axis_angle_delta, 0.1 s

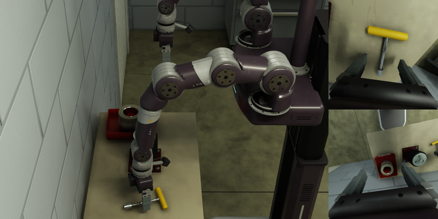R 382 -198 340, 0 0 -100, 0 100 0, 94. L 460 232 40, 1 0 -100, -30 95 0, 85. Base. Camera 386 1449 1367, 0 -79 -61, -100 0 0

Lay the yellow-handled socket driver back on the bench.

right position: 0.0 0.0 0.0; rotation: 0.68 -0.73 0.03 0.1
left position: -0.7 0.4 4.8; rotation: 0.17 0.97 0.18 0.1; gripper: 9.4
base: 0.0 0.0 0.0
